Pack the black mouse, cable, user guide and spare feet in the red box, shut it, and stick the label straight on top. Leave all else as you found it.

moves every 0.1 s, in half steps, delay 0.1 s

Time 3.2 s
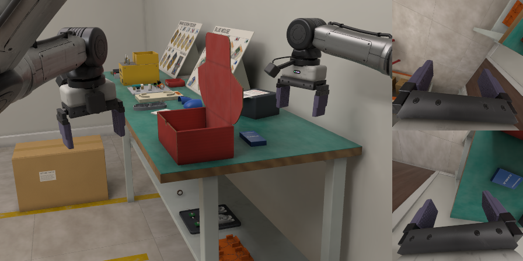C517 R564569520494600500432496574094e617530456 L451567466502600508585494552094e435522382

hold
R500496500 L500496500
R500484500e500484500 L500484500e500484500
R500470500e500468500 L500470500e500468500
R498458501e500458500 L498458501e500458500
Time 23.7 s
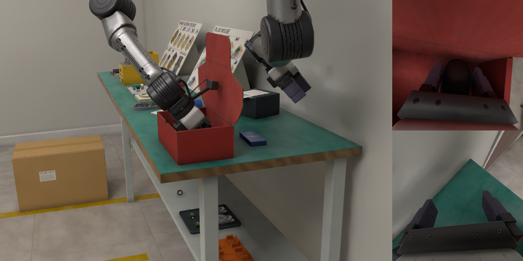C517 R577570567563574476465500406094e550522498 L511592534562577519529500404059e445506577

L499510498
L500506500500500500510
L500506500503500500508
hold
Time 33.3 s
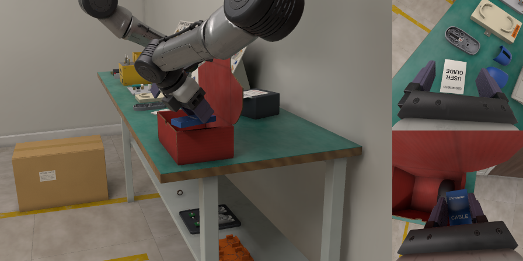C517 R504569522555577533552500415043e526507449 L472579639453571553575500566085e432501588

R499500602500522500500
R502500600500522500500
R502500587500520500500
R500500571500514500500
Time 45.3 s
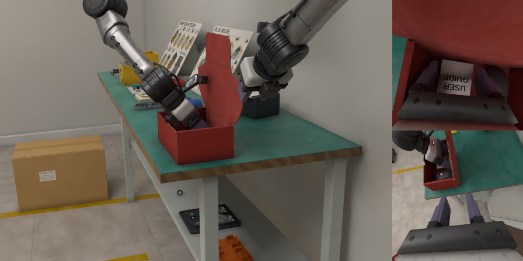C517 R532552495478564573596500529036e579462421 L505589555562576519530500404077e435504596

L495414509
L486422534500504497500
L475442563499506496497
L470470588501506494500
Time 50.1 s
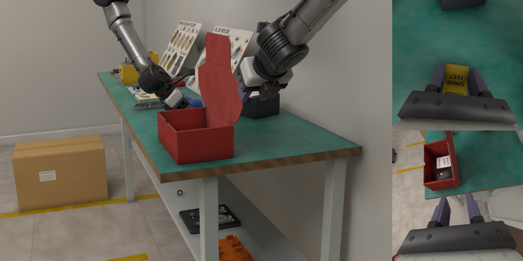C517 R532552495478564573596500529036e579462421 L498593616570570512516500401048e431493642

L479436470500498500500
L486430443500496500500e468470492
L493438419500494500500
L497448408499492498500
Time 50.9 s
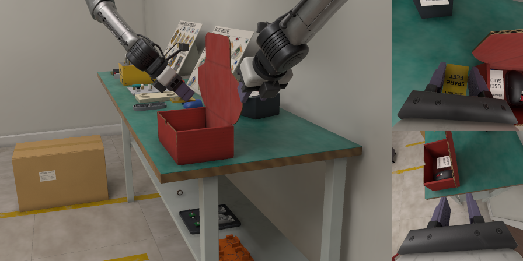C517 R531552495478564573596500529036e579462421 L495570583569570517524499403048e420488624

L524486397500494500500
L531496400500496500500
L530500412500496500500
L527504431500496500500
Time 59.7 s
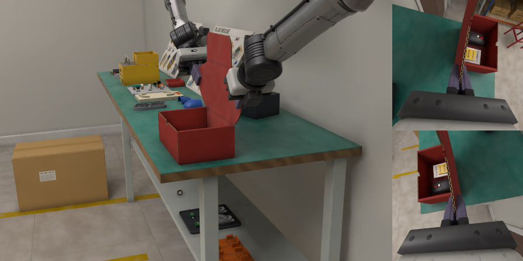C517 R525560511485564575598500520002e574479429 L504560582530564429408500461002e471485679

R483500501500538500500 L485500491500462500500e395508458
R483500501500538500500 L486500488500462500500
R484500502500538500500 L486500488500462500500
R482500504500538500500 L487500487500462500500
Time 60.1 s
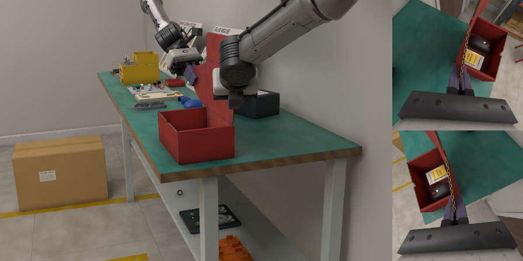C517 R522560511503564577600500496002e568483428 L501560580546564438420500440002e455486673

R484502505500536500500 L487500487500462500500
R484502505500536500500 L489500486500462500500
R485500507500536500500 L490500485500462500500
R483500508498538501500 L492500486498462501500
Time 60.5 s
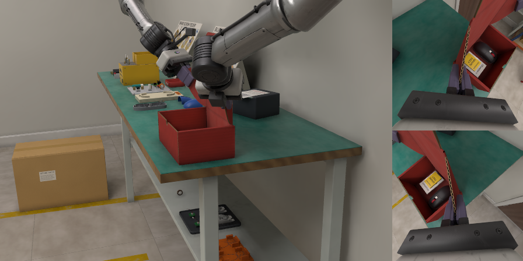C517 R519560512525564573595500468002e558488430 L498560578562564454440501420002e439487661

R485500510500536500500 L493500485500464500500
R485502510500536500500 L493500485500464500500
R487500510500536500500e453526521 L494500482500462500500
R487500510500536500500 L495500484500462500500e478512446
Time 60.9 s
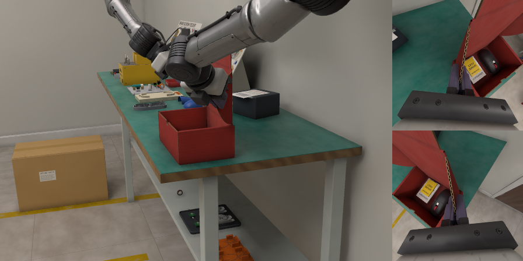C517 R515560514546564561580500440002e544495434 L496560574573564475468500405002e429489646

R489502511500536500500 L498500484500464500500
R490502513500536500500 L498502484500464500500
R488502514502536499500 L496502482500464500500
R487502513502536496500 L496502482500464497500
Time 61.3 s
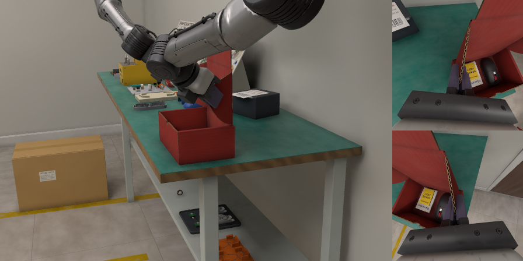C517 R513560516562564546560500420002e533500439 L496560571577564497496500400002e425491633

R487506513504534492500 L495506484501466492500
R486508511506532488500 L492508483503468488500
R483510508509528483500 L490512485504472482500
R484514505511524479500 L489514486504476476500
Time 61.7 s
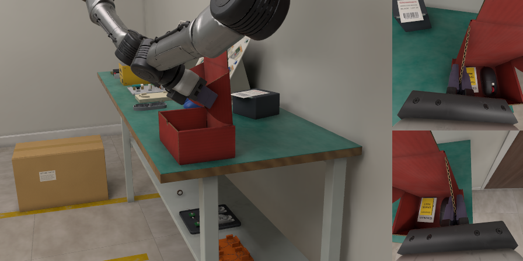C517 R510561518575558533540499409002e523503444 L495561568580558516519501402002e424494622

R484518502512518473500 L489518489506484472500
R483520501512512470500 L488520491507490469500
R483520498511506469500e451506538 L487522493508494468500
R485522497510502467500e443500537 L485522494508496468500
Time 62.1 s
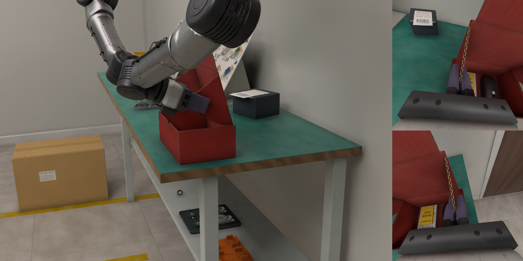C517 R506565519590535526527501404002e510507456 L492565565589535530532499405002e429500611

R486522496510500467500e448502541 L486522496509500470500
R490522497508500471500e457504546 L490522497509500473500
R493516498506500478500e471504541 L494516499507500479500
R496510498503500485524e481502528 L496510498504500486500
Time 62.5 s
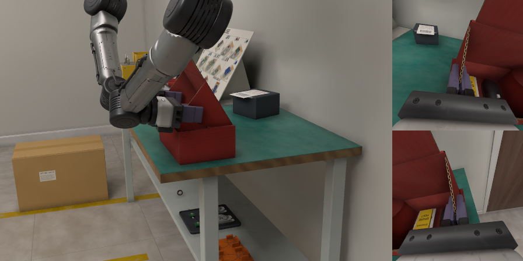C517 R504570518595512528528502404002e501508465 L489570564594512532532498405002e436506604

Re486500514 L497506500
R500502500
L500502500500500500500
L500502500
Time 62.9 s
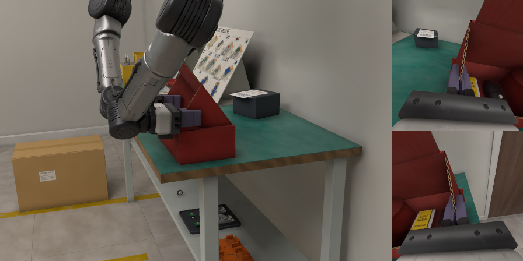C517 R503571518596507528528502404010e500508467 L489571564595507532532499405002e438507603

R500500500
hold
hold
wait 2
R478496494e475490504
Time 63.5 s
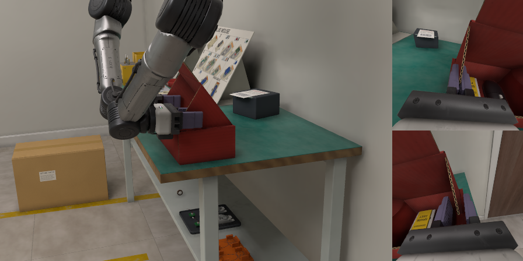C517 R503571518596507528528501404026e499508467 L489571564595507532532499405002e438507603

R453490486e457480506
R432484475498494501500e449472500
R436480467500488503500e459468484
R465478462497480505500
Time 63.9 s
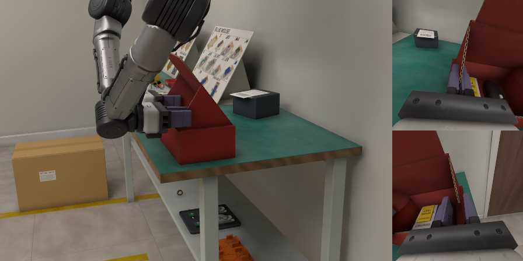C517 R493568514595508530530501405026e490502466 L489571564595507531531499405002e438507603

R498478461493470508500
R518478461493466511500
R520476461493464511500
R524472466492464509500
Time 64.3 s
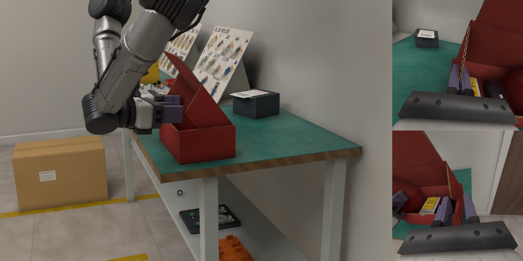C517 R492563506585516550550500414026e499496447 L489571564595507532532499405002e438507603

R528466471490466510540
R534460478489466511540
R540452486487466513540
R548442496486470514540
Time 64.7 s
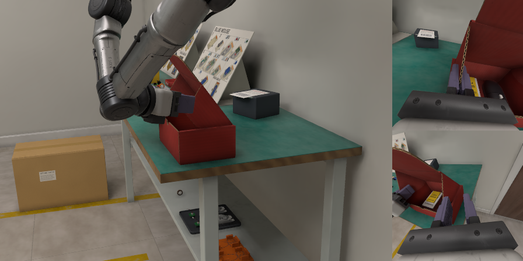C517 R499556500568528568571499430031e516486428 L489571564595507532532499405002e438507603

R552432505483472514538
R555428512481472512500
R556428520481472512500
R546436535484472512500
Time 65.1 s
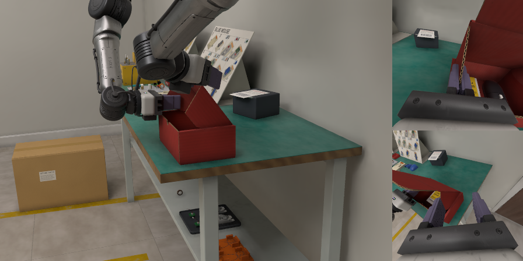C517 R510541502548544576585498447067e534471416 L489571564595507532532499405002e438507603

R528448552486472511500
R506466566489476509500
R491480573492478506500
R481492576495480504500
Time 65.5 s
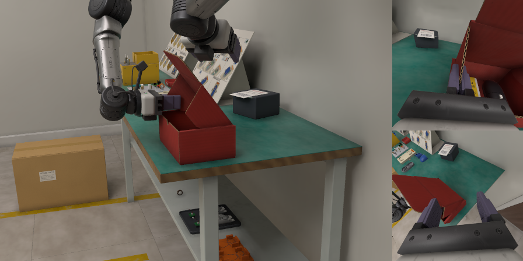C517 R515531514529555578594501465074e538470415 L489571564595507532532499405002e438507603

R475498575495482504500
R472500575495482504500e470558536
R472500571495484504500e478560540
R466506550497488502500
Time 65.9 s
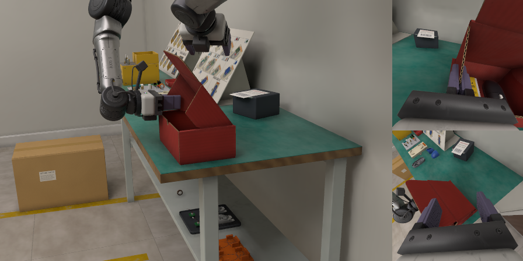C517 R509530531516559579598503478074e531482423 L489571564595507532532499405002e438507603

R459516525496490501500
R455528505491488502500
R458538498485486504500
R466546499481484502500
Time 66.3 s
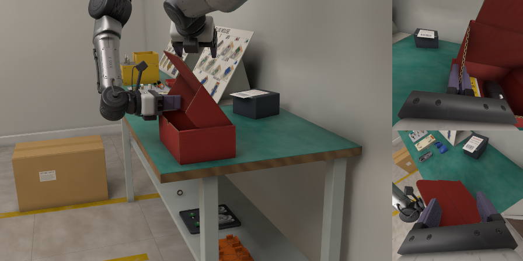C517 R500535536508563577599503486074e527488427 L489571564595507532532499405002e438507603

R471554502481484502500
R481554508480482500500
R490552513476478499500
R496546514475476497500
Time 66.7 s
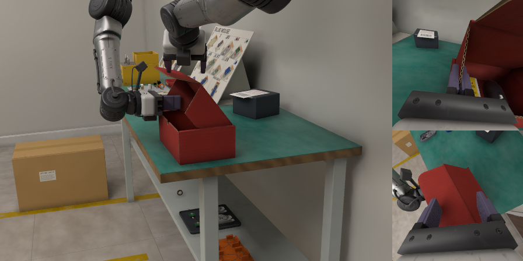C517 R495545537498574568600504499074e530495434 L489571564595506532532499405002e438507603

R501540514475474497500e541548549
R506536513475474497500e558554561
R508532514473476495496e563554570
R510528513474480493500e556548571
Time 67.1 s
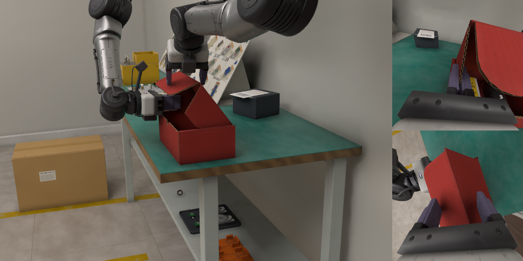C517 R494553539487585551598504518074e541506446 L489571564595506532532499405002e438507603

R511526511477484493500e543538565
R511520507482488494500e531526549
R508514504488492494500e523516535 L500500500500500500518
R505508503e519508524
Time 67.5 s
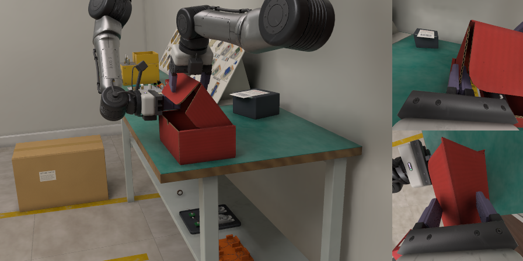C517 R496557541485592535596504529070e548512458 L489571564595507532532499405002e438507603

Re516504513
hold
hold
hold
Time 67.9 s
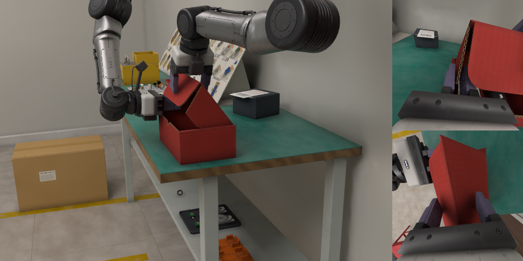C517 R496558542486593533595504530070e550513459 L489571564595507532532499405020e438507603

L500500500
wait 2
R504502502500500500500e509502505 L477498493
R505502503500498497492e517504512 L450494486
R504504502502500493500e514504514 L426490480
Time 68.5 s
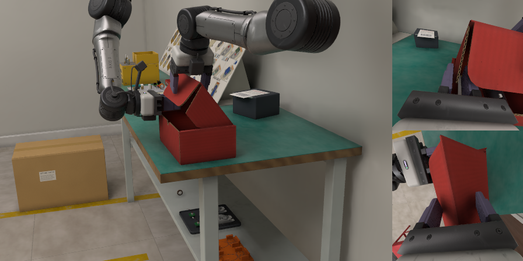C517 R496558542485593533595504531070e552513461 L485571563595507532532499405020e436506601

R503506500504500489500e507504512 L414488484504500502500
R504508502504500486500e504504512 L419484520515502506500
R504508502505500483500e501504512 L440480560526502510500
R498512501505502483500e492504506 L479480577531500514500
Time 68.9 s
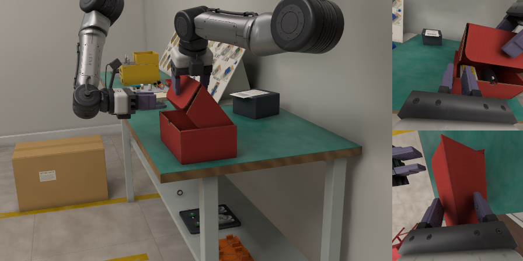C517 R497559542492593535595496532062e553514463 L468568564595507531531507405020e429500604

R494516499507502479500 L514480570532500518500
R491524495509502473500 L543480561530498522500
R488528494511500469500 L554482556530498522500
R485532494511500466500 L562486553530498522500
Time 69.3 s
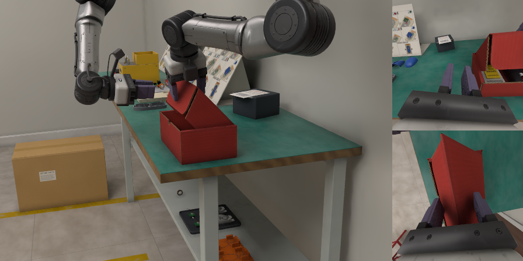C517 R495562542506592540593481530062e549515464 L471564577593513534529530409020e425496615

R488532494511500466514 L565488553530498522508
R489530496509500470500 L561494551530498519500
R489526496507500477500 L560502550532498518500
R488518494500502500500 L557510547534498517500
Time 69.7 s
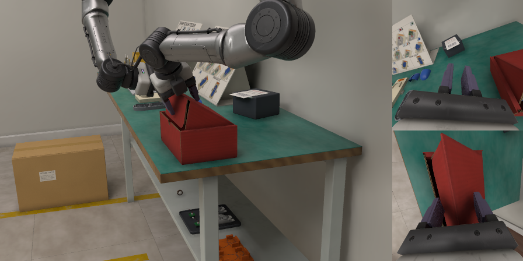C517 R492569540529583548584454528071e539517467 L486561591590520540522557421027e424493624

R486510496493500523500 L553518545534500514500
R488506494490500533500 L552524543534500511500
R489504496493500536500 L551528542535500513500
R492506496492498539500 L550530537535498513500e530530497
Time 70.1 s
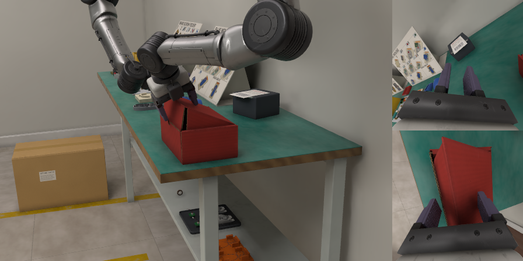C517 R489571540520587545589465529077e541516466 L496565599588519545516576437028e426495625

R492508496494498538500 L550532534534498511500
R495512497499500534500 L553530532534498511500
R496518498503500530500 L556528530534498514500
R499520498504500522500 L560526524535496516500
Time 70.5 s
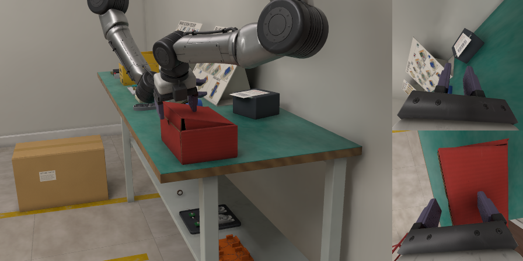C517 R488573539493590542595493531077e549515464 L509572608585513551508592463028e435504622

R500520497506500513500 L560526521534496514500
R500512497503500508500 L558524518531496514500
R502502499 L551520516528496513500
R503482498 L537516512520496510500
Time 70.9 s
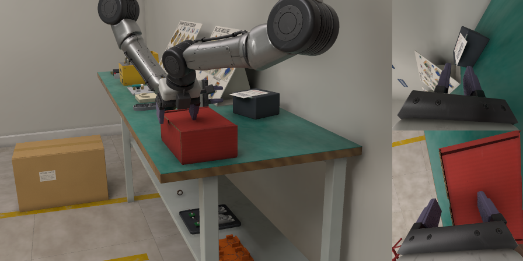C517 R488576539486588545595500531076e551515463 L521577613583509555500599484028e442509619

R511460494501502502460 L525510506512498506500
R536454484510504503460 L512504503507500502500
R565460472517506505460
R582464466519508505500
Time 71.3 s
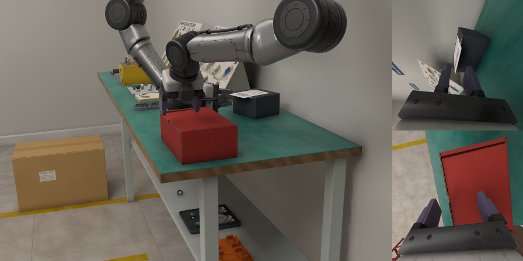C517 R493568536485586549596500529072e558509455 L526580615581506558495600496028e447512616

R585466466521510504460 L502500499
R573472470519508505460
R559478474517506505460
R542484482511506501460
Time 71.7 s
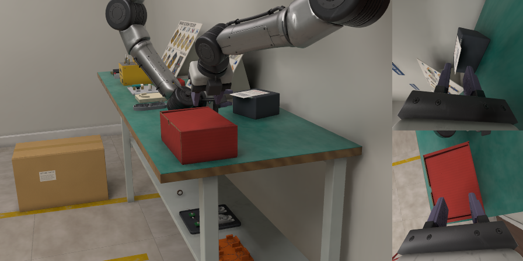C517 R510561529485577562597500523036e568497442 L527580614581507558495600496028e447512616

R525490490507504502500
R512496496504502502500
hold
hold
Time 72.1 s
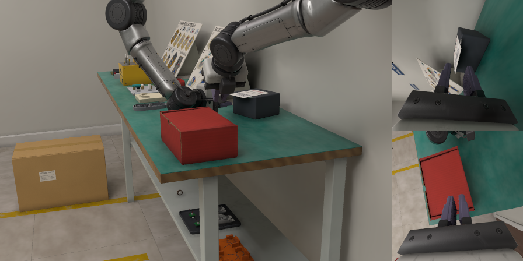C517 R515559527486574566598500521000e570493439 L527580614581507558495600496028e447512616

hold
hold
L513500510
L528500519
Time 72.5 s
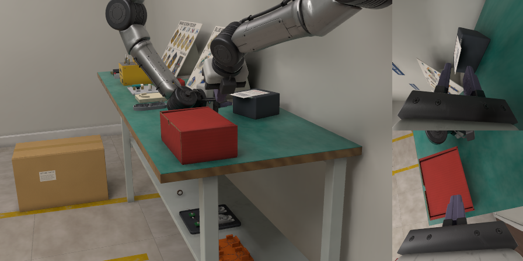C517 R515559527486574565598500521000e569493439 L528580615581507558495600496028e448512617

L535500526
L534500524
R500500500 L524500517
L517500512500500500472
